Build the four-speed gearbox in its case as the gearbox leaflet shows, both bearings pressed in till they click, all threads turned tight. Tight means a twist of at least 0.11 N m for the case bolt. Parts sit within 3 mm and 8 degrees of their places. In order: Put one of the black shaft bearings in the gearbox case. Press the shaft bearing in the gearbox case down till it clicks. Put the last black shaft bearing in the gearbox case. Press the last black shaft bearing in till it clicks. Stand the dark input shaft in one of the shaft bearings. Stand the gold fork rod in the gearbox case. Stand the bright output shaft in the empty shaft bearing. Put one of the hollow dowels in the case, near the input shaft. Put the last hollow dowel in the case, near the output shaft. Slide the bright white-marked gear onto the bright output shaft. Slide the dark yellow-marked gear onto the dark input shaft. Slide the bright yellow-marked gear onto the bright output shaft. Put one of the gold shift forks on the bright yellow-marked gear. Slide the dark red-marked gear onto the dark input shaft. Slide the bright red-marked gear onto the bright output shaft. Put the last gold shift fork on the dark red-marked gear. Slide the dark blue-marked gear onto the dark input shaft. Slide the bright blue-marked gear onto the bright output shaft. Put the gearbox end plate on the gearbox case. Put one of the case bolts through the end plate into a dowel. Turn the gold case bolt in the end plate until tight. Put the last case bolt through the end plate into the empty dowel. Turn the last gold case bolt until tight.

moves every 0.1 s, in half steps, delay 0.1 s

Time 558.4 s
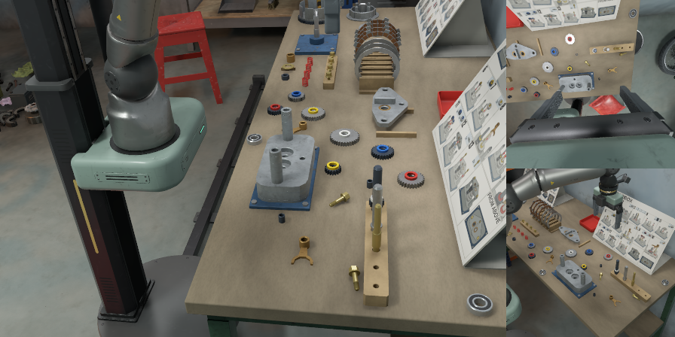C533 R525571456500600500483500402110e455534509

hold
R495508509
R488520521
R478532538
R470546552500500500460
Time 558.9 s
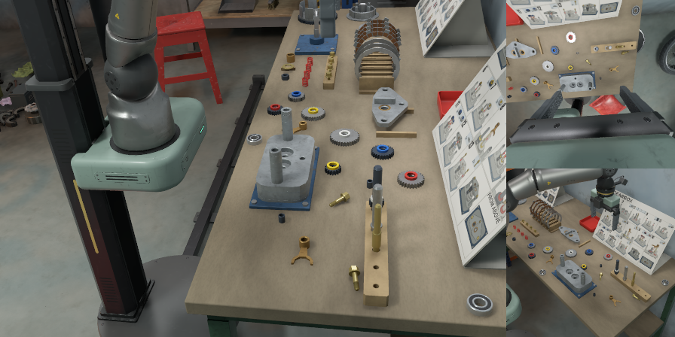C533 R522575460500600500483500402110e451531514

R464556562500500500460
R460564569500500500460
R456566572500500500480
R456566572
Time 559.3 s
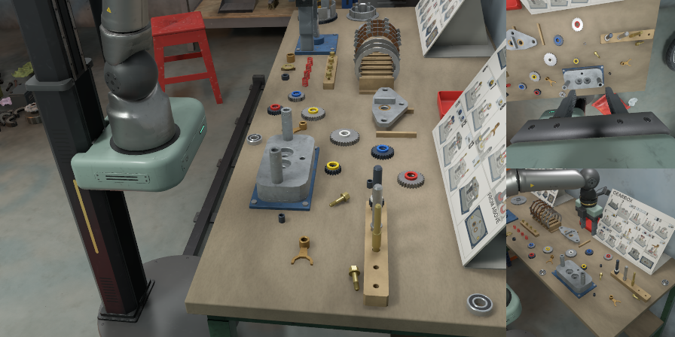C533 R514589475500600500483500402049e438526525

R458566573
R458566573
R458566573
R458566573
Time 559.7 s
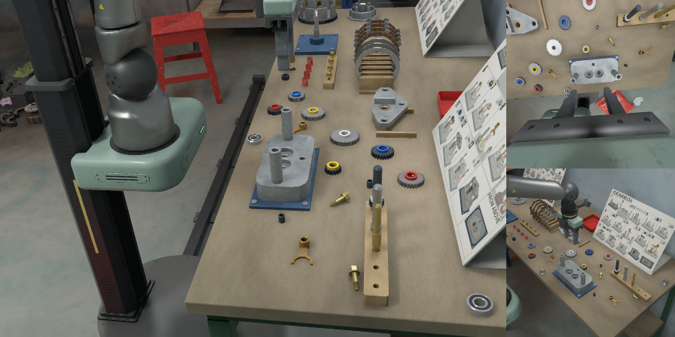C533 R504604491500600500483500402049e427524534

R458566573
R458566573
R456568572
R456568572
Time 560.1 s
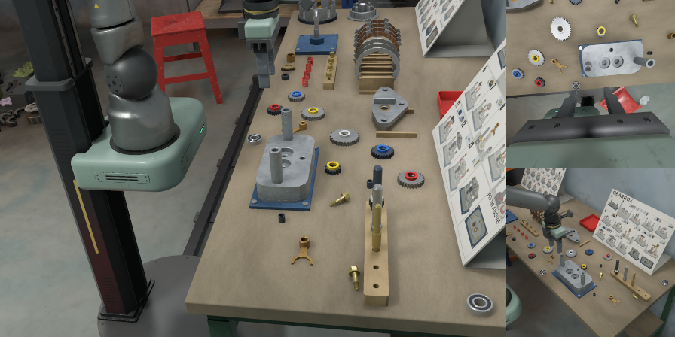C533 R495619507500600500483500402049e418524540

R463560564
R469548554
R477534540
R485522526
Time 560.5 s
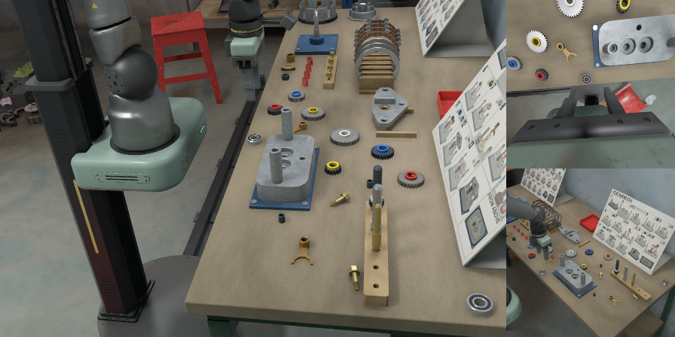C533 R488630520500600499483500402049e414525543

R493512512
hold
hold
hold
R500506500e501506503
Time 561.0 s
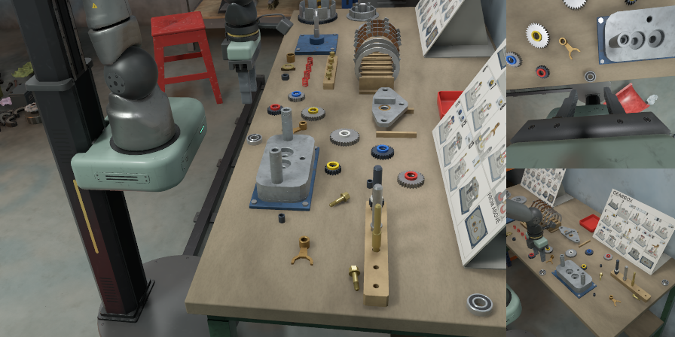C533 R487632521500600500483500402049e413525543

R500518500e501518503
R500534500e502532501
R500546500e505540499
R500550500e506540497
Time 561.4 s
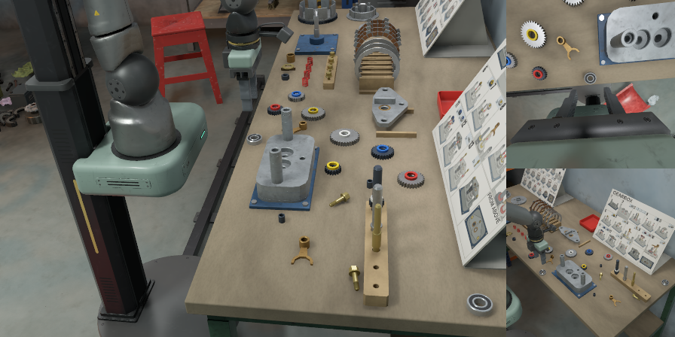C533 R487639521500600500483500402049e414531543

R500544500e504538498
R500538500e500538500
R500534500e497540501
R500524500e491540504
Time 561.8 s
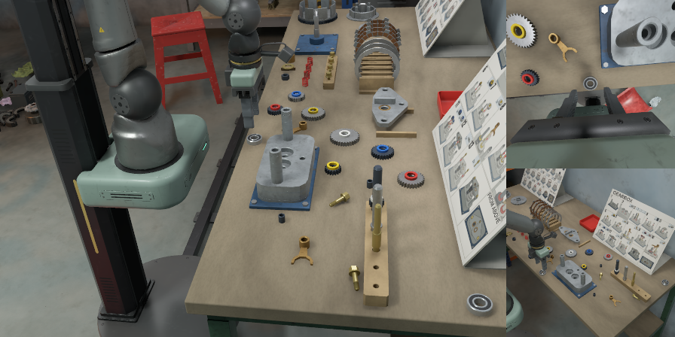C533 R487648521500600500483500402049e415539543

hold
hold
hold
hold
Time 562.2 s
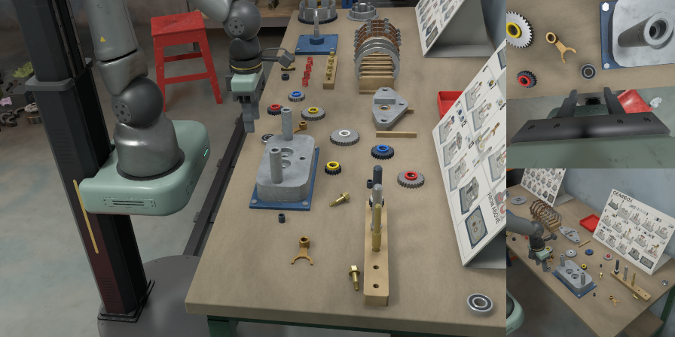C533 R487649521500600500483500402049e413542543

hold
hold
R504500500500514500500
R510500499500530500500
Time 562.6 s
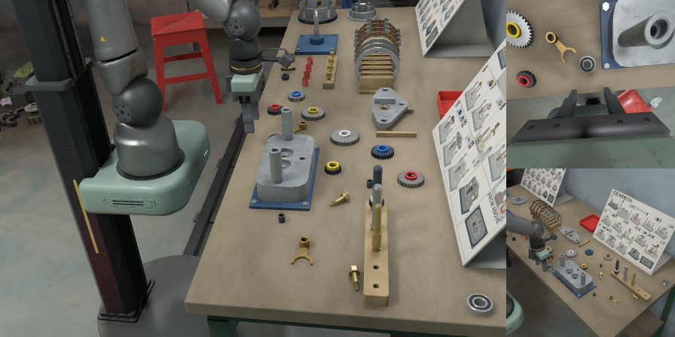C533 R487649521500600500478500402049e414542543

R515502497500546500500
R520502498500558500500
R523500497500568500500
R525500496500574500500
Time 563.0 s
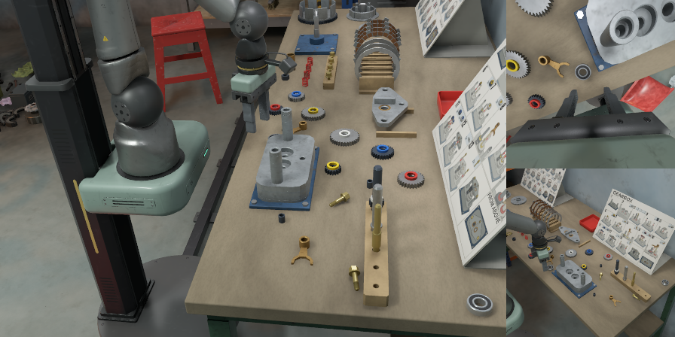C533 R491649521500600500440500420049e418542542

R525500496500578500500
R524500498500576500500
R522500499500566500500
R517500498500552500500
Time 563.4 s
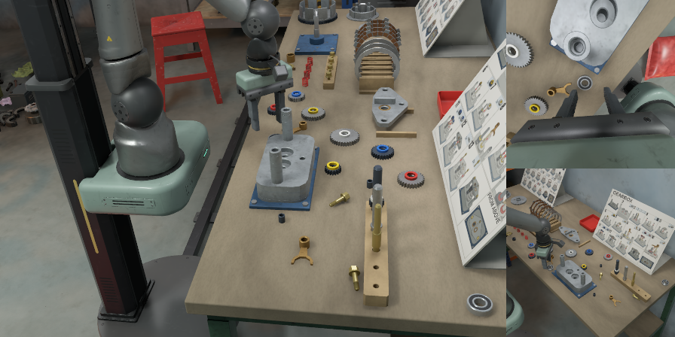C533 R497649520499600500407499464049e423541539

R511500497501534498500
R507500500501520498500
R503500499500510500500
hold
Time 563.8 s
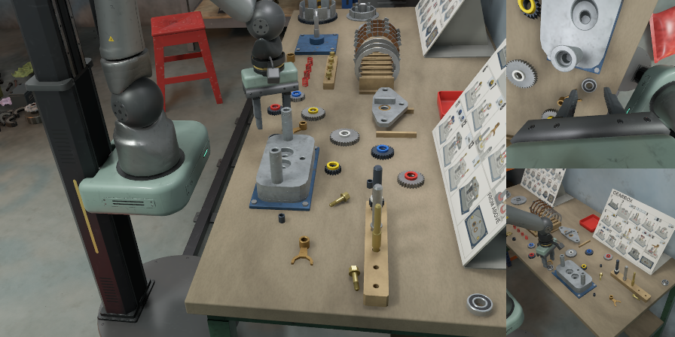C533 R498649520500600501402500483049e425541538

hold
hold
R503528502
R506550501
R504544500
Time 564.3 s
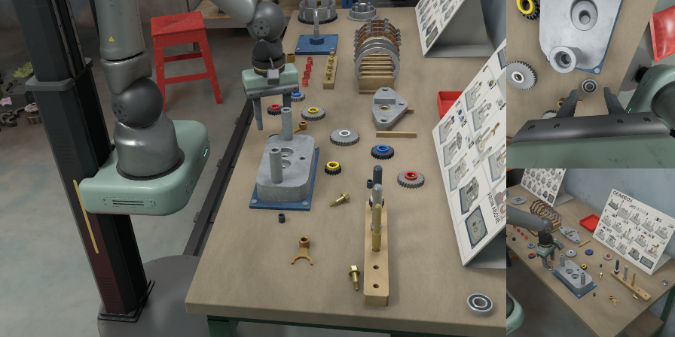C533 R499654520500600500402500482049e429542536

R500524500
R500510500
hold
hold
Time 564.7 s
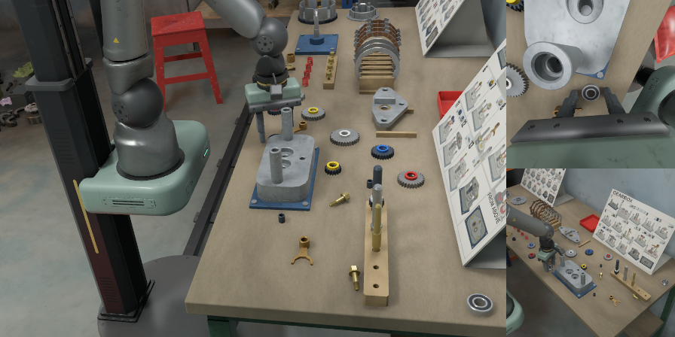C533 R499658520500600500402500482049e431542534

R500500500498500499460
R500500500498500499460
R500500500500500500460
R500500500
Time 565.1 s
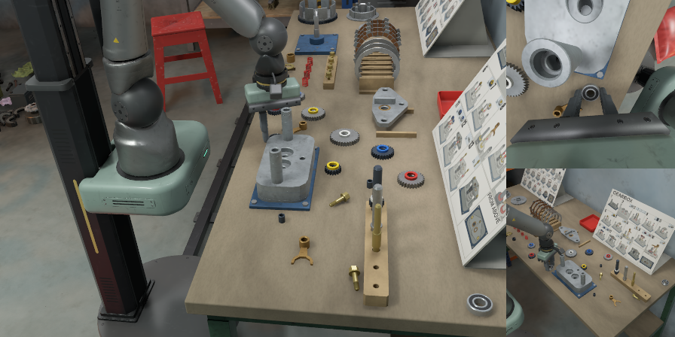C533 R499658520500600500402500482033e431542534

hold
hold
hold
R501482498
R500460496
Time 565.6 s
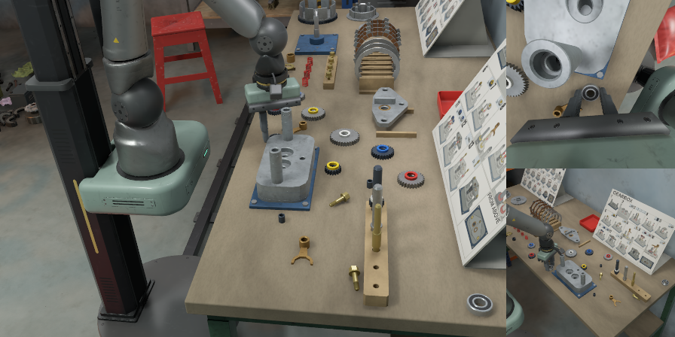C533 R499657520500600500402500482033e430542535

R500440488
R502426480
R504416472
R506412466
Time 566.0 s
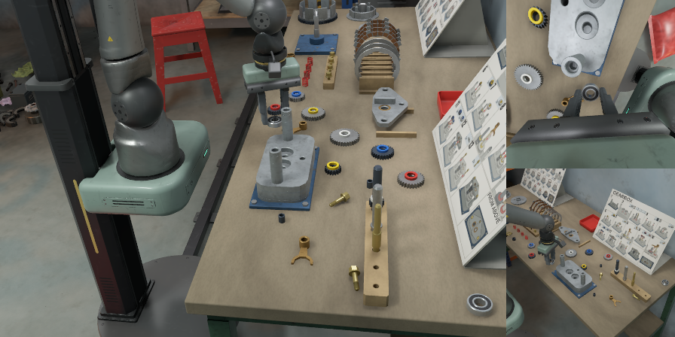C533 R499641516500600500402500482033e422541540

R506418462
R505430459
R507458448
R510482439
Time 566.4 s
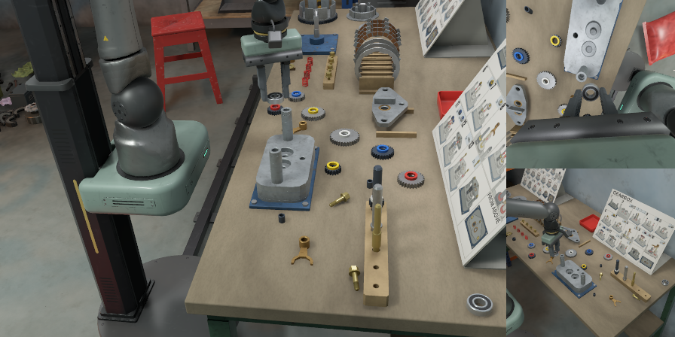C533 R501626506500600500402500482033e421541540

R511502437500502500500
R509516445
R506542457
R505564468
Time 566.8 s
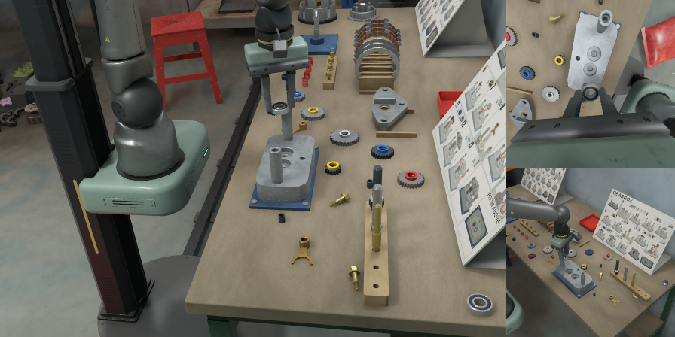C533 R503630494500600500401500483033e427541534

R501566478
R500560484
R501544491
R502526497
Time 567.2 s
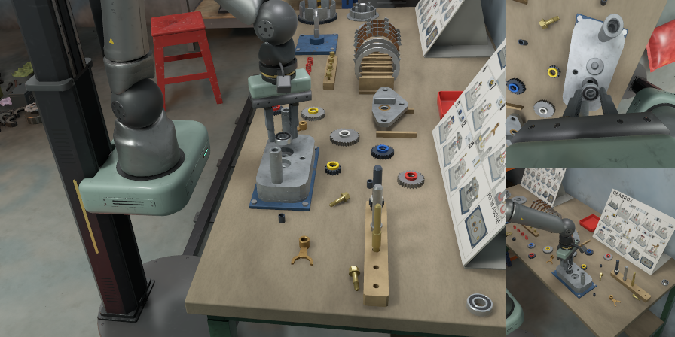C533 R503643490500600500401500483033e433542529

R501510498
hold
hold
hold
R500508500
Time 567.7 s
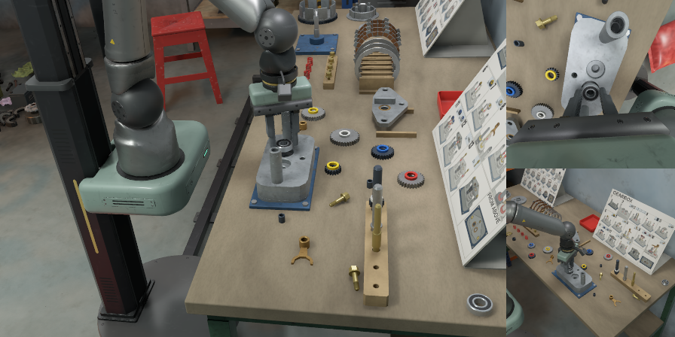C533 R503645490500600500401500483033e434542528

R502514501
R502514501
R500512500
R500512500
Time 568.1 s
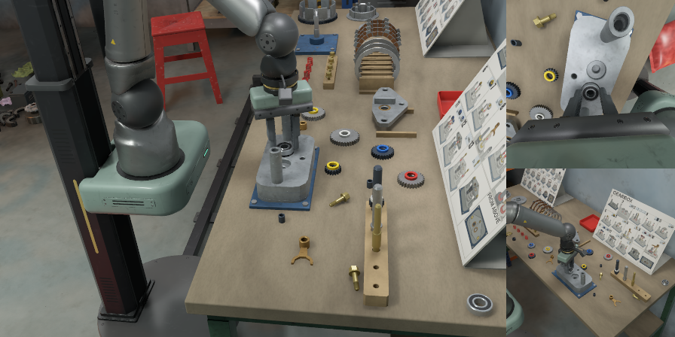C533 R503647490500600500401500483033e435542527

R500510500
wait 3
R500500500
hold
R500500500500500500510
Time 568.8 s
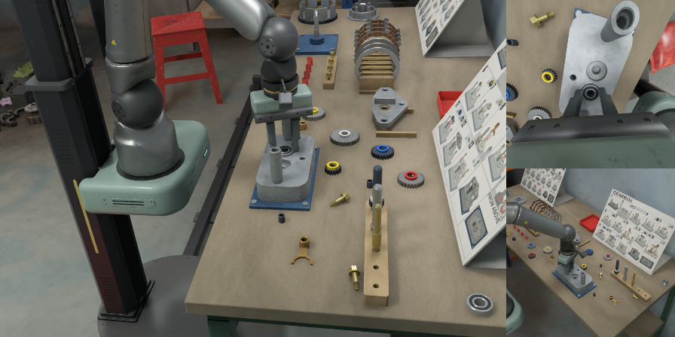C533 R503649490500600500401500483033e435543527

R500500500500500500508
hold
hold
R500498500
R500492500
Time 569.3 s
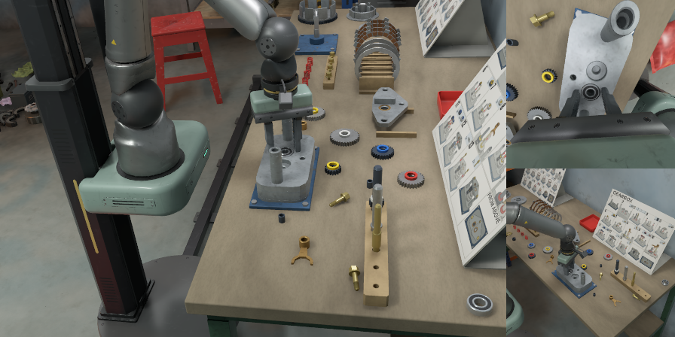C533 R503649490500600500401500483041e435543527

R501488498
hold
hold
R498500499500500500473
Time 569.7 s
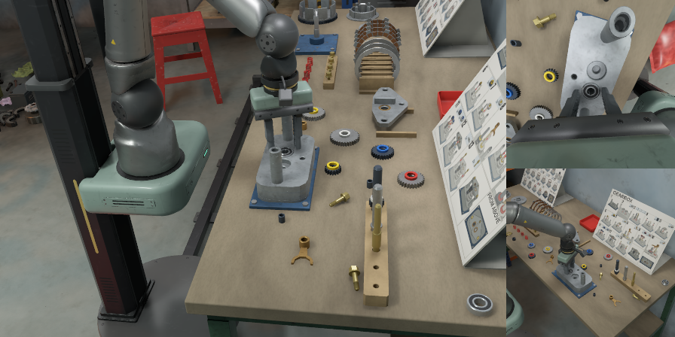C533 R503647490500600500401500483041e435542527

hold
R500500500
hold
R500502500
R500508500
